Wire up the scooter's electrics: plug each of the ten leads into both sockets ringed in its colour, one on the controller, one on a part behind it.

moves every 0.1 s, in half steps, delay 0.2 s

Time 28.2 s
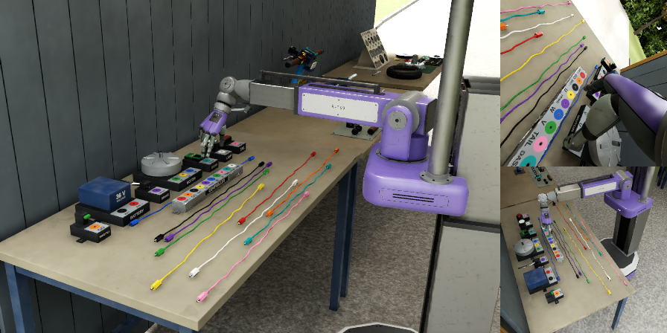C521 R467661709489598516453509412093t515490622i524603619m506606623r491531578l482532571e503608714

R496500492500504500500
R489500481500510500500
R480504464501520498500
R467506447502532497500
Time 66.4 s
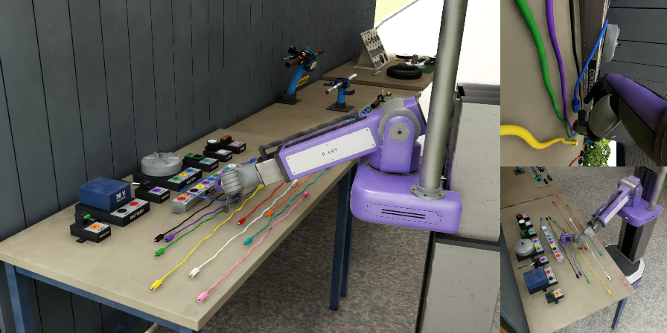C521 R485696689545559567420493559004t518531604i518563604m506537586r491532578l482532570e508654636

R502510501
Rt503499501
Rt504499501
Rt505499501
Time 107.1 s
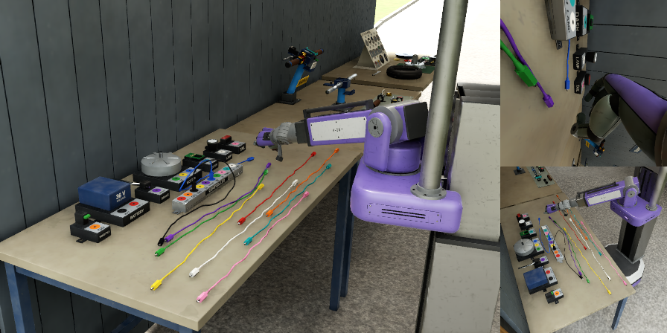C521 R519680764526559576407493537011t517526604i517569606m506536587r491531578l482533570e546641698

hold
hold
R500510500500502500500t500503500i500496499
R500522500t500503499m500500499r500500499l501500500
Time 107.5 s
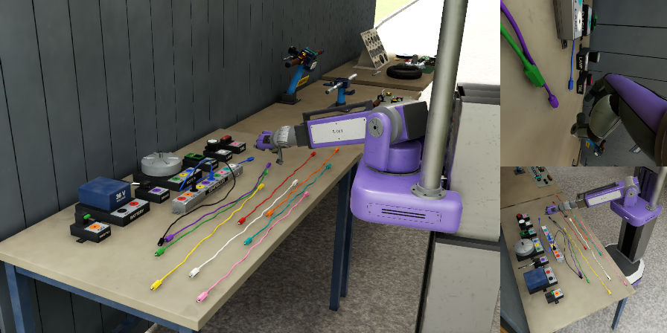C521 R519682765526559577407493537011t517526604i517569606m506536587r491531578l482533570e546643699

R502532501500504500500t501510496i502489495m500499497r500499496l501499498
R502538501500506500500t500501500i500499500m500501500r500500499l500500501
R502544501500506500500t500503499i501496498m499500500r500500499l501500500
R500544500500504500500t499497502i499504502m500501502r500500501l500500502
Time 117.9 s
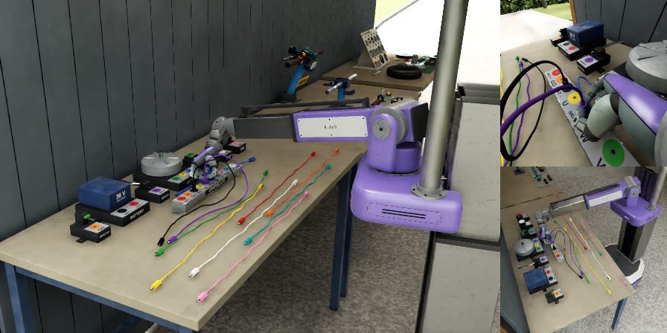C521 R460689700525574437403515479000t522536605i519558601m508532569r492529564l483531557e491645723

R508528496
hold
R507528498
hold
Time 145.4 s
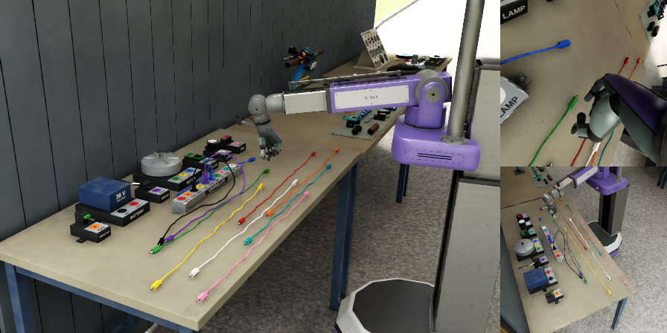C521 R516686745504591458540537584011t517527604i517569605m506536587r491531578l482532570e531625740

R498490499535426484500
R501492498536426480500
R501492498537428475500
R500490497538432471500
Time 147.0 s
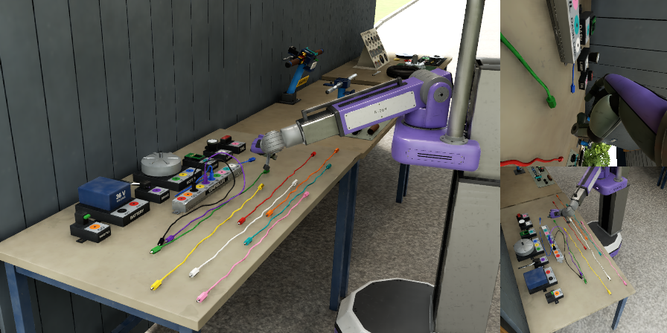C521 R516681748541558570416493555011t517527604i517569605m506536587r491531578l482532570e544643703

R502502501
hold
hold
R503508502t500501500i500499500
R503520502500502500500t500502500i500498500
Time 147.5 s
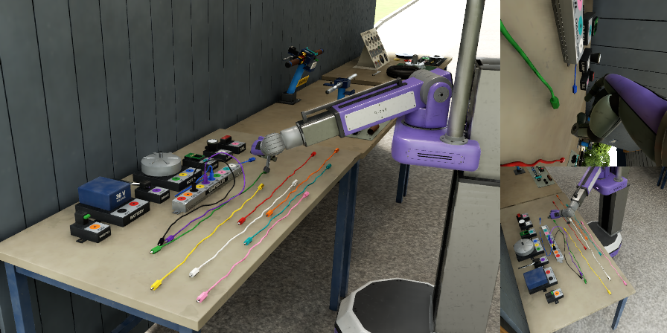C521 R516683747541559570417493555011t517527604i517569605m506536587r491531578l482532570e544644703

R504530505500504500500t501506498i501494498m500499498r500500498l500500499
R504536505t500501500i500499500m500500499r500500499l500500501
R504542505500502500500t500501499i500497499l500500501
R503542502500502500500t501507497i502491496m500499498r500499497l501499498
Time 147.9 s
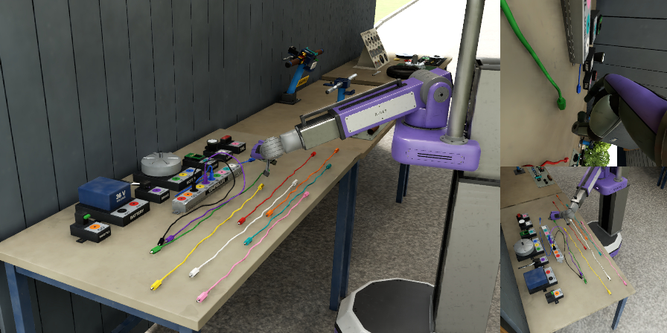C521 R516688748542558569417493556005t517530603i518566605m506536586r491531578l482532569e543648703

R502538501t500500501i500499500m500500501r499500500l500500501
R502534501r500500501
R502526501t500496502i499505502l500501502
R502516501
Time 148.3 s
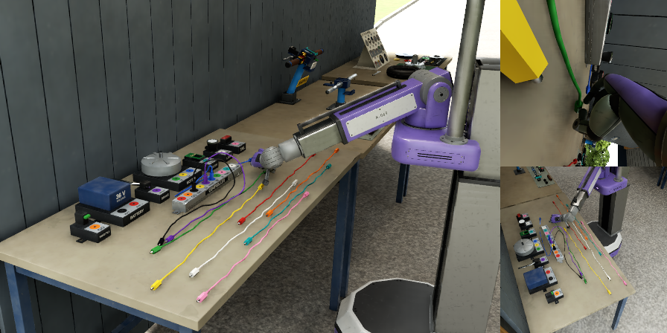C521 R517696748543558569418493557001t517533603i519562604m507536586r491531577l482532569e542655703

R502506501499500502500
hold
Rt503498501
Rt504498502
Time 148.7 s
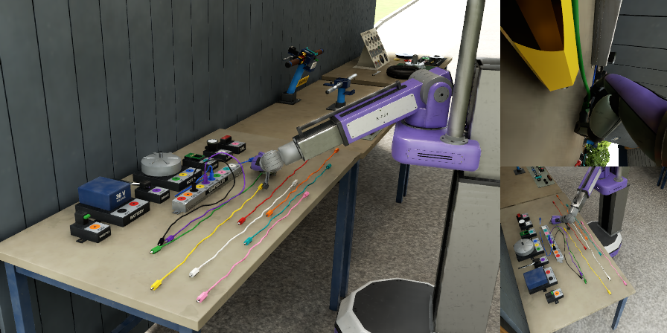C521 R517699748543559569418493557004t515531603i518565605m506536587r492531579l482532571e542658703

Rt503500502i500499501
Rt503504502i501496500
hold
Ri501495499
Rt502503500i500495499
hold
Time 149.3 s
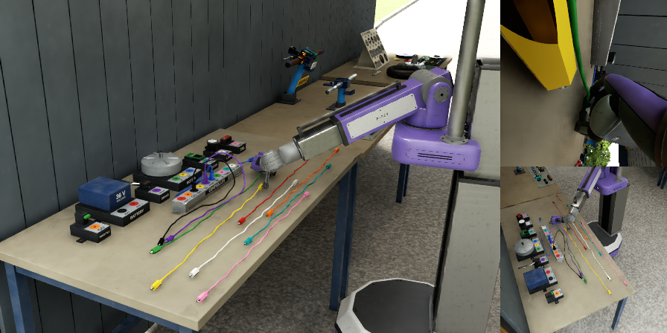C521 R517699748543559569418493557001t515533604i518563605m506536587r492531579l482532571e542658703

Rt502499499i500499499r500500499
Rt503502498i501496497m500499498r500500497l501500498
Rt503505497i501493496m500498496r500499496l502499496
Rm500498496r500499496
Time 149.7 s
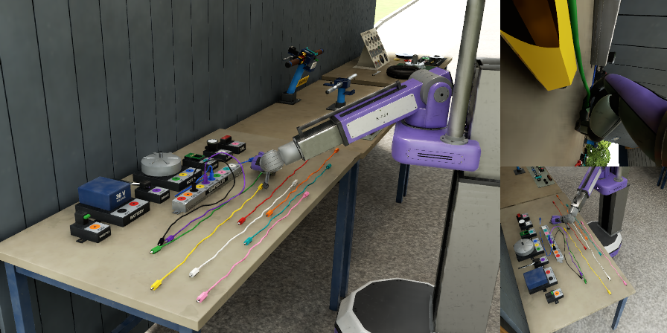C521 R517699748543559569418493557000t515534603i518562604m506536587r492531578l482532570e542658703

Rt502505499i501493497m500498496r500499496l502499496
R502502501i501493497m500498496r500499496l501499496
Rt502505499m500498496r500499496l501499496
R502500501i501492497m500499496r500499496l501499496
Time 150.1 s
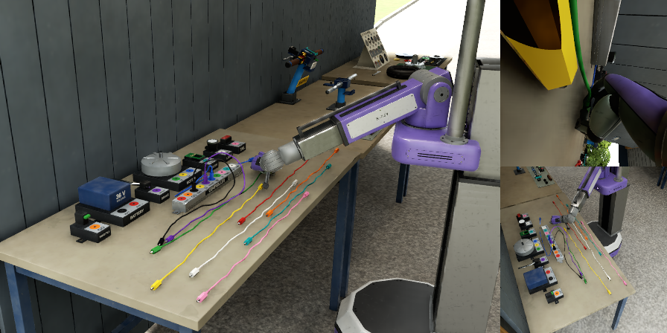C521 R517699748543559569418493557000t516535602i519561604m507534582r492530574l483531565e542658703

R500498503t502505498m500499496r500499496l501500496
R502490501m500499496r500499496
R502478501m500499496r500499496l500500498
R502472501t501503498i501495497m500500496r500500496l500500498
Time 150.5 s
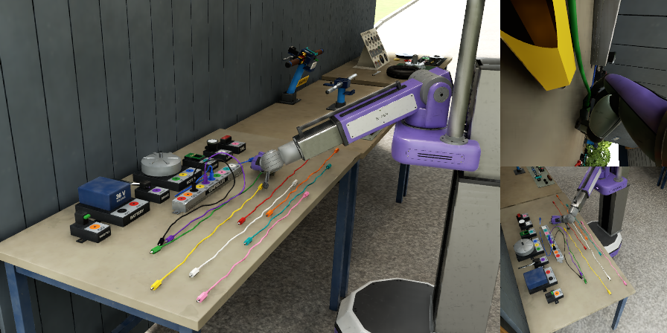C521 R517699748543559569418493557000t516536603i519560604m507532577r492529569l484530560e542658703

R502472501t501501499i501497498m500501498l500501499
R502482501t500501499l500501501
Ri501496498m500501501r500501499l500501503
Rm500501502r500501500
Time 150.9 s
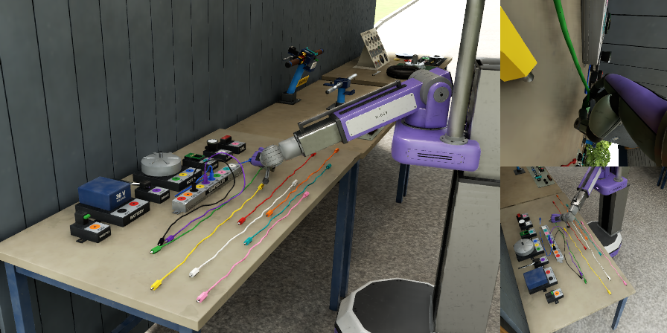C521 R517694748543559569418493557000t517535603i519561604m507532573r492529566l483531557e543654703

hold
hold
hold
R503498502
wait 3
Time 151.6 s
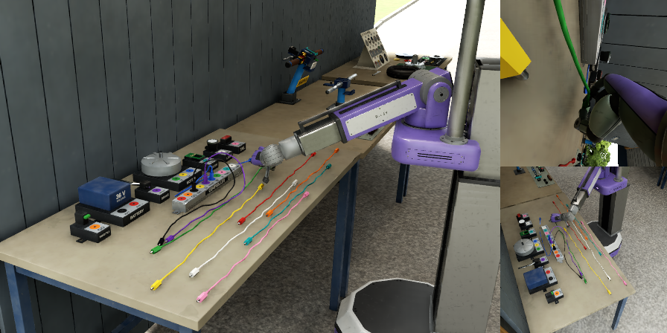C521 R517693748543559569418493557000t517535603i519561604m507533575r492529567l483531559e543653703

R502494501t500504498i501493496m500500501r499500500l501500502
R502488501t500507497i501490495m500500499r499500499l501500501
R499480502497500500500t501508496i502489494m500500498r500500497l501500500
R494474498492498501500t501509496m500500497r500500496l501500498
R483470492480494503500m500500497
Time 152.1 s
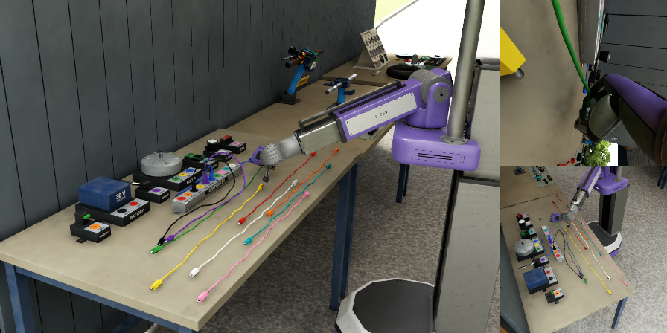C521 R517692748543559569418493557000t517535603i519560604m507533575r492529567l483531560e543652703

R471470485469490504500r500500497
R456470479455484506500m500500498
R445470473443480509500
R436468468433478509500t502511495i501488493
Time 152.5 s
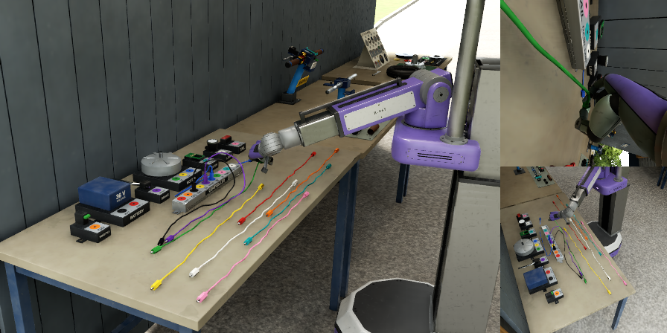C521 R513687746540568562416499554000t516536603i520560604m507533571r492529565l483531557e542643705

R431464465427476510500t502513493i502486491
R430462464426474511500t503515491i503485489
R430464464426474511500t503517489i504483488
R428464465427476512500t503513492
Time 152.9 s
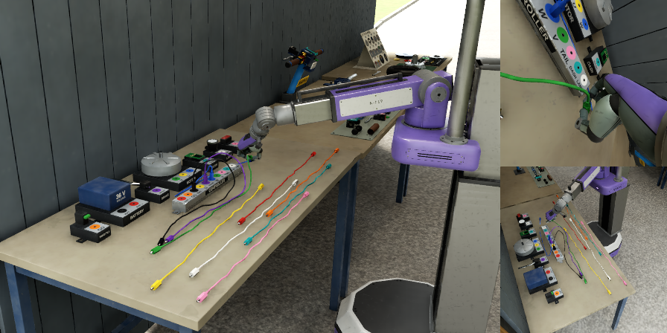C521 R500682738529590531409517537000t516536604i519559604m507533570r492529564l483531557e537626716

R427464464426476511500t502513491i502490493
R430466464426476511500t503516490i503487491
R431470465427476510500t503517488i503486489
R440482469437480510500t503518487i503485488
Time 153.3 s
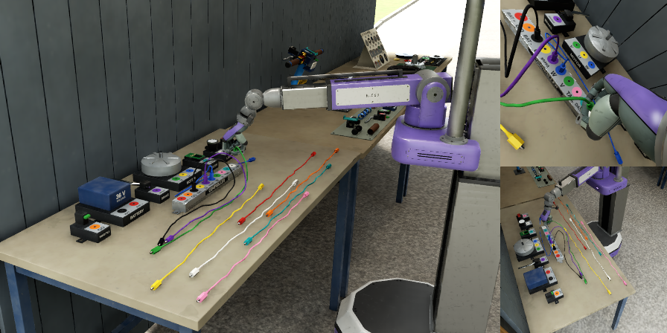C521 R485675728522597487403523509000t518542601i520552600m507533570r492529564l483531557e526618733

R451498475447484507500
R468524483461488505500
R480542490475492503500t503519486
R492550494
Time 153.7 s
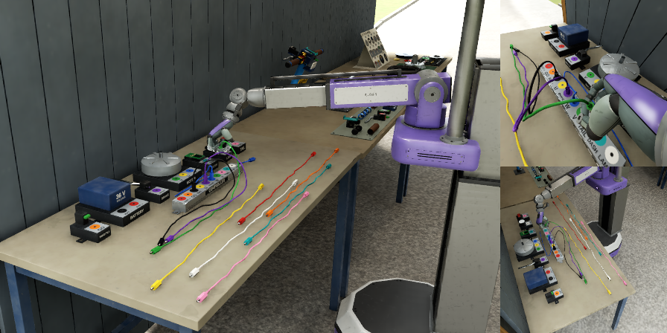C521 R472671719522583449403517485000t518543602i520551601m507533570r492529564l483531557e512623748

R498548499494500501500i504485487
R503536500t503515490i503487490m500500499r499500498l500500499
R503522502t502511493i502491493m500499499r499499497l500500498
R504508501t502508495i502493495
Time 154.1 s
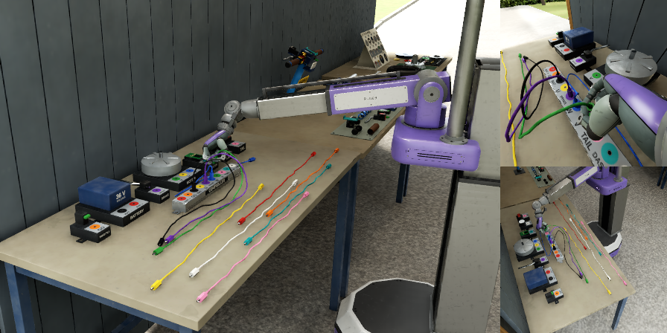C521 R469680717523577441403514480000t517543602i520551601m507533570r492529564l483531557e508635751

Rr500500499l501500500
R502498501t502511493i502491493l501500501
Rt503513491i503490492m500500501l501500502
Rt503515490i503488491
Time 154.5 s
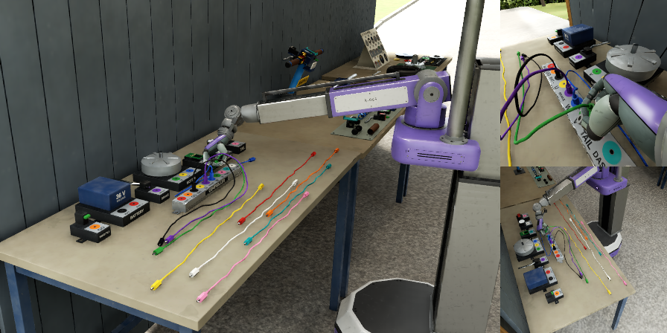C521 R469684717523577440403514480000t517543603i520552602m507532569r492528562l482531555e508638751

Rt503517488i503487489
R503496500t503515489i503488490l501500500
R503490500t502511493i502491493m500500499r500500498l501500499
R503482500t502508495i502493495
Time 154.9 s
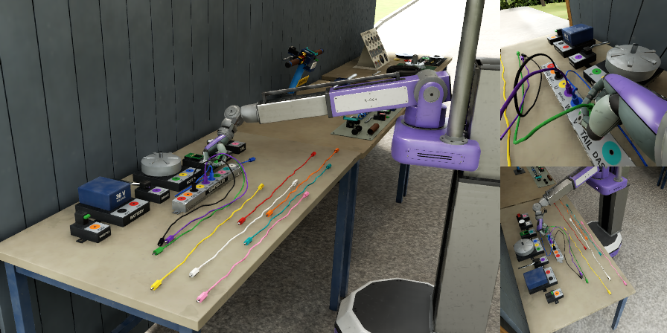C521 R469684717523577440403514480000t517543603i520551602m507532569r492529563l483531556e508638751

R503466502502500501500r500500499l501500500
R508452503506500499500t502511493i502491493m500500501l501500501
R518450509514504498500t503513491i503490492r499500500
R530456513527508498500t503515489i503488490l500500502
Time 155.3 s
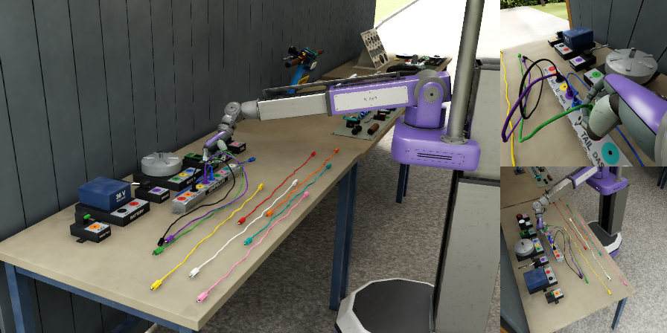C521 R469679717523577441403514480000t517543603i520552602m507532569r493529562l483531555e509635751

R547474521544512496500t503517488i503486489
R560488526559516492500t504518486i504485487
R570502534569518492500t504519485i504484486l501500501
R576510536576520493500
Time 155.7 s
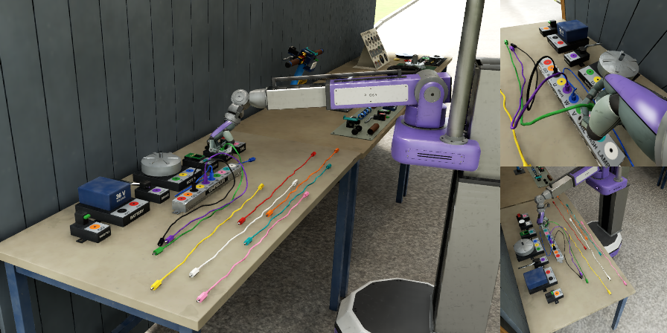C521 R476673721522589459402520491000t517543603i520551602m507532569r492528563l482531556e515623746

R578518537577520491500
R578524537577520491500
R578534537580520491500
R576540536580520491500
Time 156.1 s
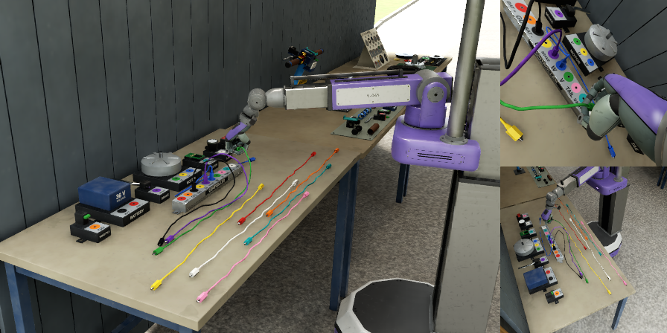C521 R491676731523597506404522517000t517543603i520551602m507532569r492528563l483531556e530618728

R572546535577520491500
R568550532572520492500
R556552525560516494500
R543554520545512494500
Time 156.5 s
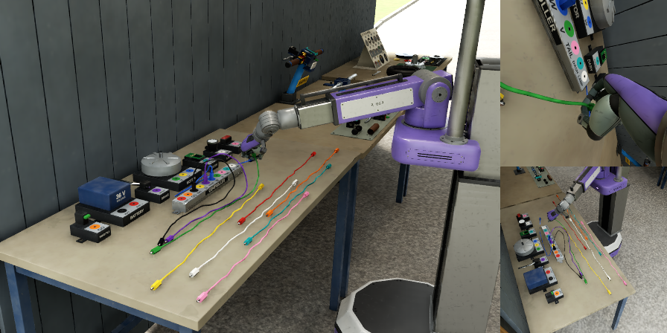C521 R506684740532580551409510540000t517543603i520551602m507532569r492528563l483531556e541630711

R526556512526506495500
R512550507512504497500
R506536502t504517487i504486487
R504522501t503513491i503489491m500500499l501500500
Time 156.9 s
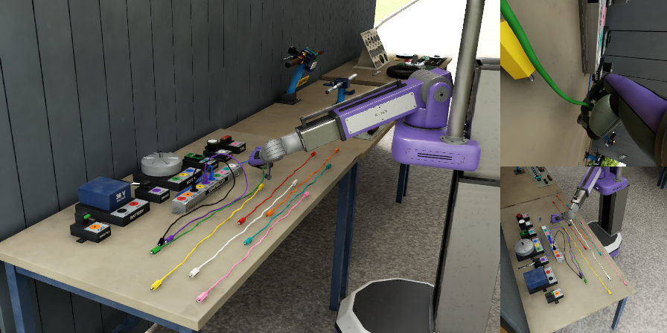C521 R514694745538562569412500548000t517543603i520551602m507532569r492528563l483531556e544649703

Rt502509495i501493495l501500499
R502502501l501500500
Rt502510494i501492494m500500501
Rt503512492i502490492m500500501l501500501
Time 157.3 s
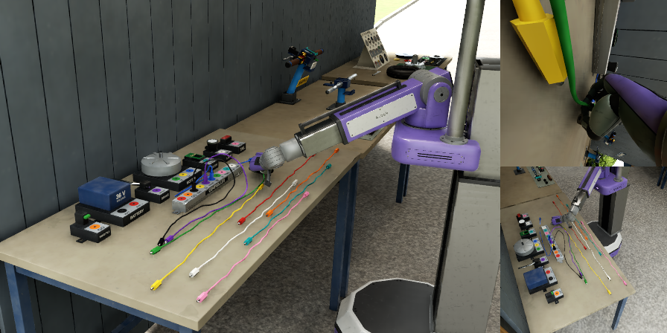C521 R514699745539561569413500549000t517543603i521551602m507532569r492528563l483531556e543655703

Rt503514490i501489491l500500501
Rt503511493i502491493m500500502r500501501l500500502
Rt501499499i499503499m500499506r500500503l501499505
Rt500486501i497516503m500501512r500501509l500501509
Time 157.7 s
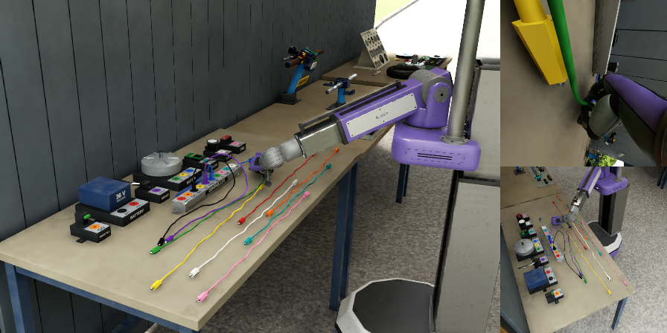C521 R514699745539561569413500549000t516543603i520551602m507532569r492528563l482531556e543655703

Rt499482502i497520504m499504515l500501509
R502498501t499485500i498515503m499505514l500501507
Rt500490500r499501503l500501503
Rt501497499r499501503l500501502
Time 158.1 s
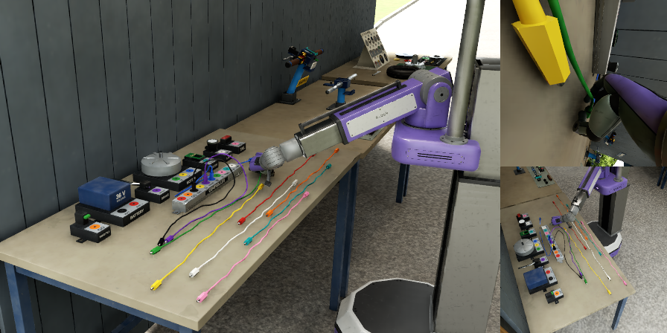C521 R514699745539561569413500549008t516528605i517568605m506534583r492529572l482531565e543655703

Rr500501503l500501502
Rr500501503l500501502
R502498504m500500499l500501502
R504498505l501500503
R504496508
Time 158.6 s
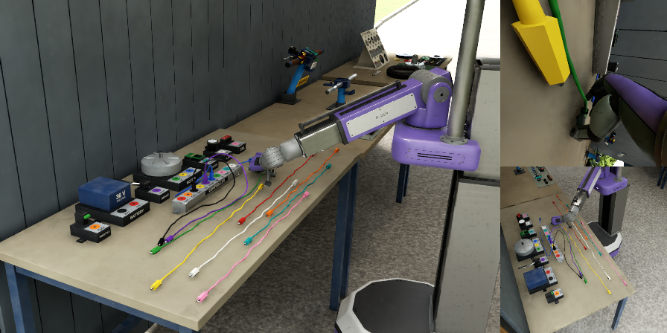C521 R514699745539561569413500549016t517523604i517572605m506536587r491531577l482532568e543655703

R507496510
R509496515
R509494517
R511492519
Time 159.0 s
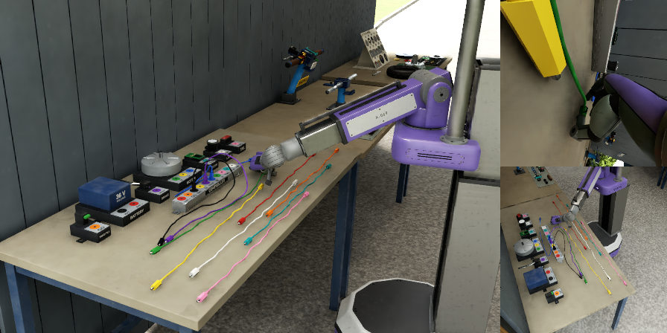C521 R515698746539561569413500549016t517523604i517572605m506537586r491531578l482532570e544655704

R509492515
hold
hold
Ri500499500
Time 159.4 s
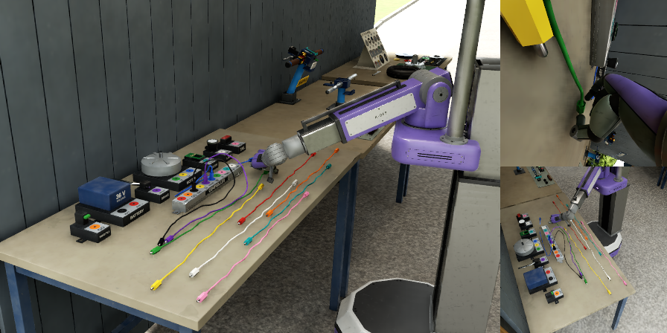C521 R517697749539561569413500549016t517523604i517572605m506537586r491531578l482532570e546654706

R502494501t500503500i500497500
R502486501t500505499i500495498m500499499r500500498l500500499
R502472501502500501500t500501500i500499500m500500501r500500499l500501500
R501458498t500501500i500498500m500500501
R501448496503502502500t500506498i501493497m500499498r500499497l501500499
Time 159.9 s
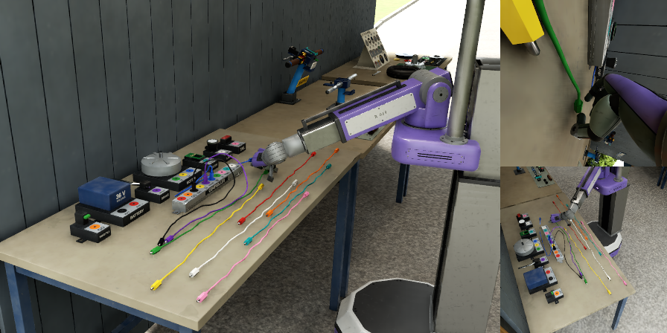C521 R517695749539561569413500549010t517527603i518568605m506536586r491531578l482532570e546653706

R502444494506504505500t500500501i500501500m500501500r500500501l500500501
R500448493508506506500t500499501i499503501m500501501r500500501
R500458493506506505500t500497501i499504502r500500501
R501478496506504502500
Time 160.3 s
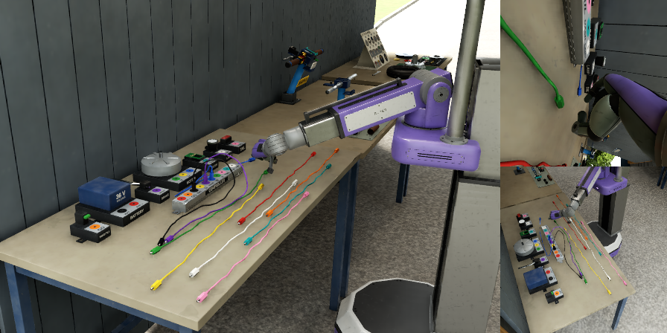C521 R517685748538560570414496550008t517529603i518567604m506536586r491531578l482532570e546645705

R501496498504504501500
R500506500
R502508501
hold
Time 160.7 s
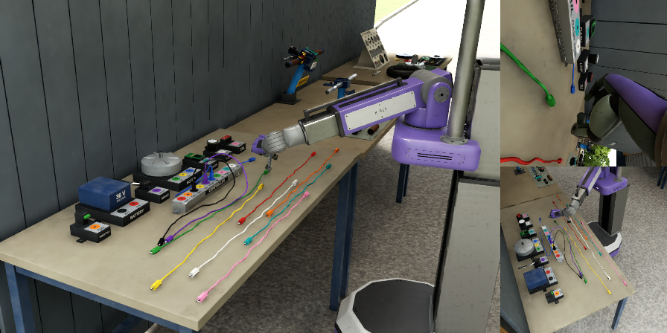C521 R516681747539559571415493553011t517527604i517569605m506537587r491531578l481532570e545643703

R502502501
hold
hold
R502508501500498500500t500502500i500498499
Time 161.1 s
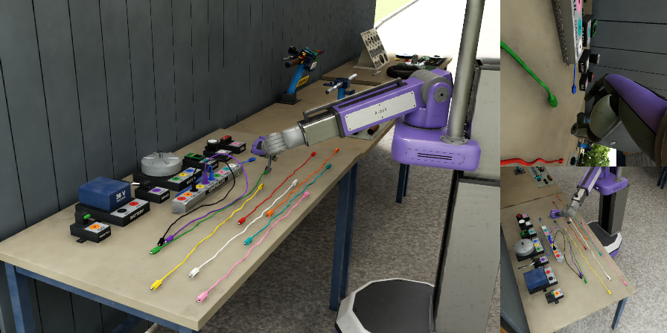C521 R516682747539558571415493553011t517527604i517569605m506537587r491531578l481532570e545644702

R502520501500496500500
R502532501499494502500t501508497i502491496m500499497r500499497l501500498
R502538501499494502500t500502500i500498500m500499500r500500499l501500500
R503542500500494500500t501504499i501496499m500499499r500500499l501500500
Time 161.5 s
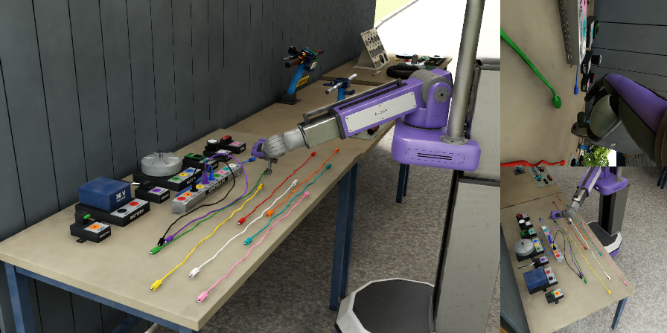C521 R516685747538558572415493551008t517528604i518567605m506537587r491531578l481532570e546646702

R503542500t499498502i499502502m500501501r500500501l500500502
R502540501498498499500t500498501m500501501
R500536503
R502528501t500499500i500501500
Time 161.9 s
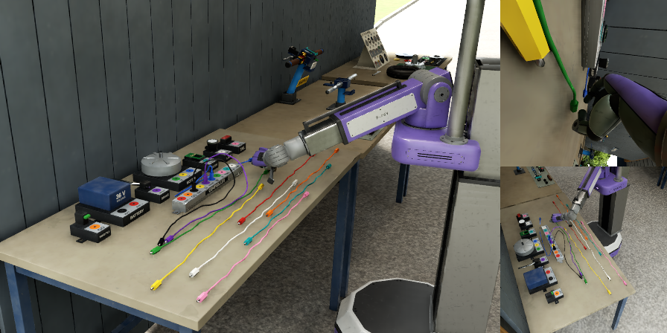C521 R516694746536558573413493548003t518532604i518564604m506536586r492531578l482532570e547653702

R502514501
R502506501
hold
Rt503499501
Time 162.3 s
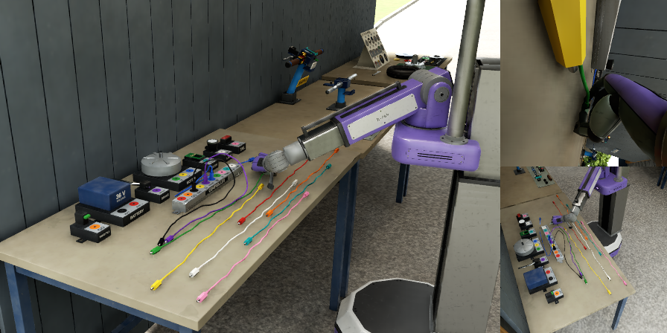C521 R516699746536559573413493548005t515531603i518565605m506537587r492531579l482532571e546658702

Rt504499502
Rt503500501i500499500
Rt503504501i501496499
Rt502504501
Ri500495500
Rt502503501i500496500
Ri500496499
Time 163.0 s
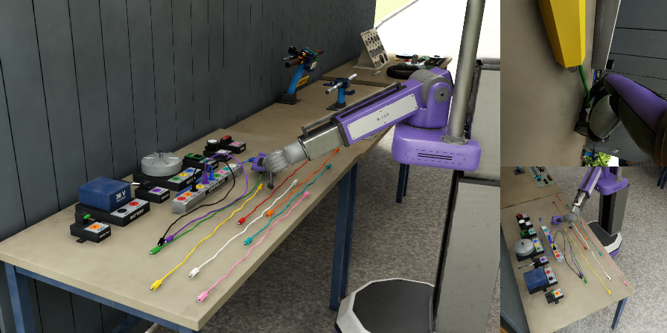C521 R516699746536559573413493548002t515533603i518564604m506537587r492531579l482532571e546658703

Rt502502500i501495499
R503502502500500500500t503500499i501497498m500499499r500500499l501500500
Rt502502498i501494497m500498496r500499496l501500497
Rt502505497i501493496m500498496l502499496
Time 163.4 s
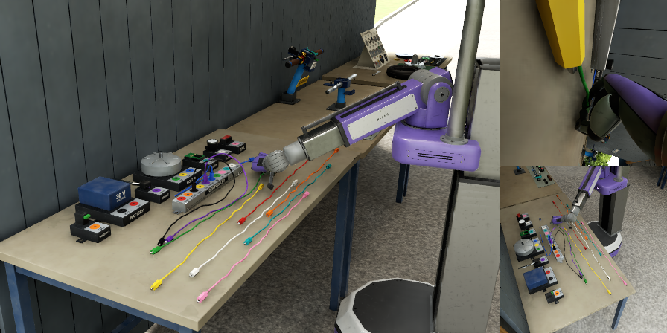C521 R516699746535559573413493548000t515535604i518562605m506537587r492531579l482532571e546658702

Rm500498496r500499496l502499496
Rt502506498i501493497m500498496r500499496l502499496
Rm500498496r500499496l501499496
Rm500499496r500499496l501499496
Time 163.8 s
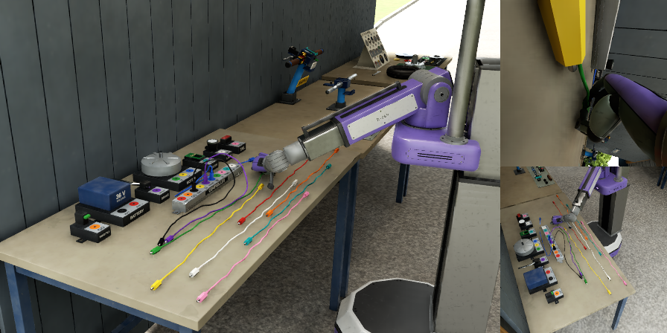C521 R516699746535559573413493548000t516535602i519561604m506534583r492530575l483531567e547658703

R502498501i501492497m500499496r500499496l501500496
R502490501m500499496r500499496
R502478501m500499496r500499496l500500498
R502470501t501504498i501495497m500499496r500499496l500500498
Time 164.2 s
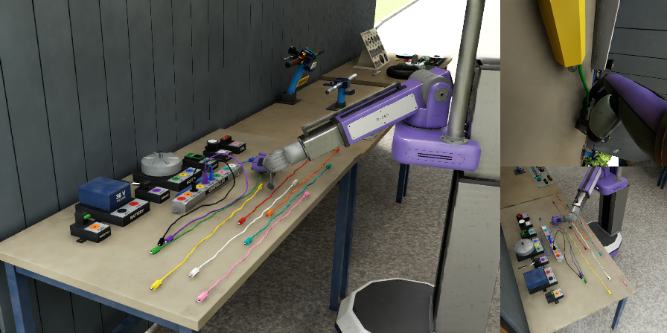C521 R516699746535559573413493548000t516536603i519561604m507533578r492529571l484530561e547658703

R502472501t501502499i501497498m500500497r500500497l500501499
R502482501m500501499l500501501
Rm500501501r500501499
Rt500502499l500500502
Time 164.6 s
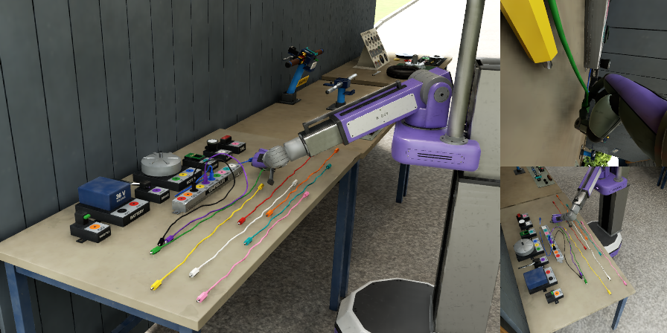C521 R516694746535559573413493548000t517536603i519561605m507532573r492528567l483530558e547654703

hold
Ri500495497m500501502r499501500l501500502
R502494501t501506497i501492496m500500501r499501499
R502490501t501509495i502490494m500500499r500500497l501500500
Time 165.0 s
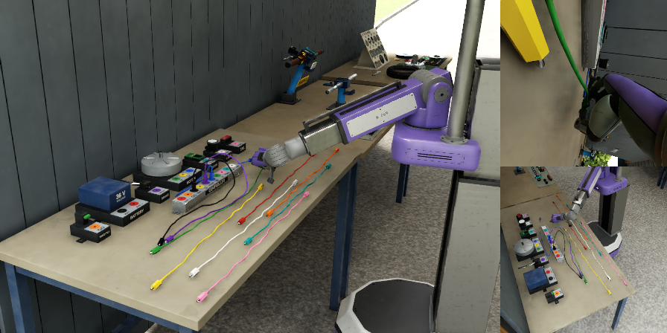C521 R516693746536559573413493548000t517536603i519561605m507532574r492529567l483531559e547653702

R503486502m500500497l501500499
R503484502i502490494m500500497r500500496l500500498
R502486501t502509496i502490495m500500497
R502488501
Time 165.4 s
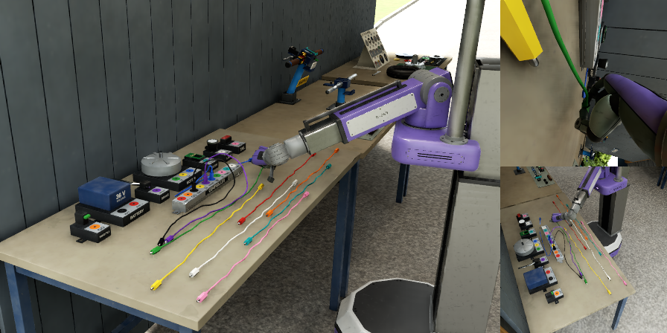C521 R516692746535559573413493548000t516536603i519560604m507533573r492529566l483531559e547652703

hold
hold
hold
R500494503
